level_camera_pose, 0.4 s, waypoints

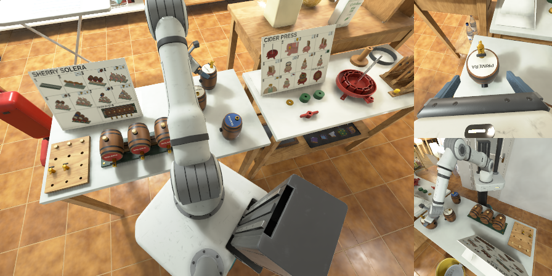R -31 696 812, 54 76 35, 54 0 -84, 108. Base. Head -55 61. Camera 833, 0 87 49, 100 0 0
R492674453554576535554500416108 B500500500 E500500

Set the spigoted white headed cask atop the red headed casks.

R501687458554576535554500416108
